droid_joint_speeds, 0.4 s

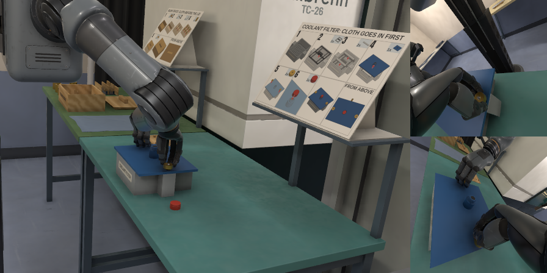R joints 33 57 -80 124 17 -42 46, 403 -34 906, -2 2 -100, 66 75 0, 0, tips 24 50 117, 24 58 124, 6 63 125, -13 55 121. L joints 55 64 -81 104 114 -67 -101, 411 190 902, 0 0 -100, 75 66 0, 20, tips 20 -28 123, 25 -66 125, 6 -63 125, -14 -58 121. Torso joints 790. Base. Camera -104 -1200 1366, 46 84 -28, 89 -45 10

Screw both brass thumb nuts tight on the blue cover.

[0.00, 0.00, 0.00, 0.00, 0.00, 0.00, 0.00, 1.00, -0.008, -0.065, 0.021, 0.004, 0.050, 0.017, 0.000, 0.033, 0.010, -0.001, 0.025, 0.003, 0.00, 0.00, 0.00, 0.01, 0.00, 0.00, 0.00, 0.95, -0.003, 0.000, 0.000, 0.000, 0.000, 0.000, 0.000, 0.000, 0.000, 0.000, 0.000, 0.000, 0.000, 0.000, 0.000, -0.002]
